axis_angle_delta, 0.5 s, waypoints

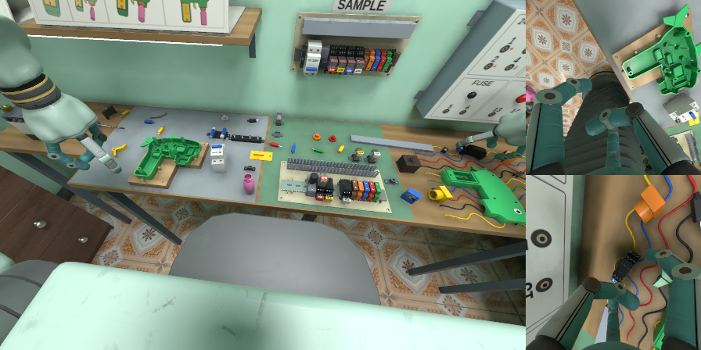R 595 -627 60, 45 -18 -87, -81 32 -49, 78, tips 0 25 105, 50 29 147, -50 29 147. L 324 400 148, 0 0 -100, 100 0 0, 60, tips 0 -28 106, 38 -22 147, -37 -22 146. Base. Head 7 55. Camera 96 8 471, 57 7 -82, 12 -99 0

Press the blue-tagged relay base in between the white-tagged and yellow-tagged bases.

right position: 1.5 -0.4 -2.8; rotation: 0.08 0.16 -0.98 0.4; gripper: 7.9; thumb: 0.0 0.1 0.1; index: 0.0 0.0 0.0; middle: 0.0 0.0 0.0
left position: 0.0 0.0 0.0; gripper: 6.0; thumb: 0.0 0.0 0.0; index: 0.0 0.0 0.0; middle: 0.0 0.0 0.0
base: 0.0 0.0 0.0
